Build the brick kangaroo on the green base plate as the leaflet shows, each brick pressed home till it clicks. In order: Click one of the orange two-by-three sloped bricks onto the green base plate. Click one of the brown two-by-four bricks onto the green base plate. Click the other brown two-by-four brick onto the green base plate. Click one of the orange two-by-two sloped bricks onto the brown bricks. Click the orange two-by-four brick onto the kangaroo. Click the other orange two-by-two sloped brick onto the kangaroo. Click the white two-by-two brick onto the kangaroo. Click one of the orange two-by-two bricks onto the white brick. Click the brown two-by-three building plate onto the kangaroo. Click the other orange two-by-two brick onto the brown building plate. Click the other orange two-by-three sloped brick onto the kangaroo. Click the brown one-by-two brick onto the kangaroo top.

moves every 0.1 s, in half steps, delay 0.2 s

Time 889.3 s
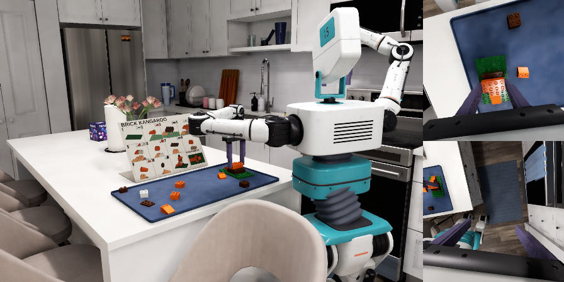C512 R649523665500600500594500533128e700490623 L527615649500600500416500446062e487553586

L500532500
L500536500
L500542500
L500544500
hold
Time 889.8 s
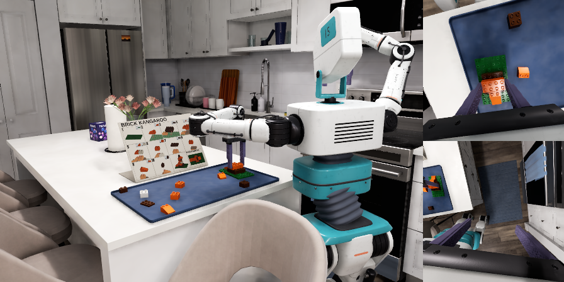C512 R649523665500600500594500533128e701490623 L527616649500600500416500446062e487553587

hold
L500522500
L500504500500500500513
L500500500
hold
hold
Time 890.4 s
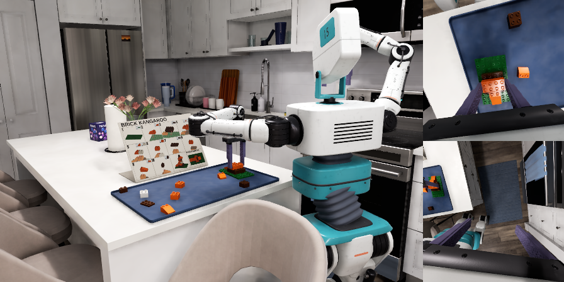C512 R649523666500600500594500533128e700491623 L527616649500600500416500446062e487553586

hold
hold
L500498500
L500490500
L500480500
L500472500
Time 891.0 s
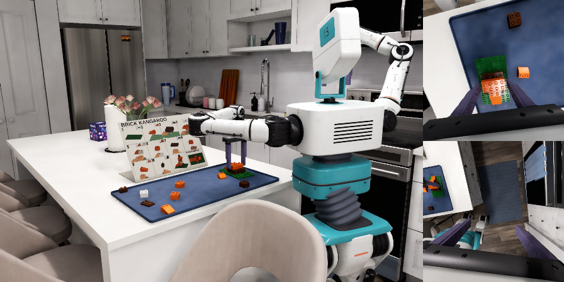C512 R649523666500600500594500533128e700490623 L527615649500600500416500446075e487553586

L497470497500502500474
L480480483500506500500
L463492467500510500500
L441498451499514498500
L430502440498518499500
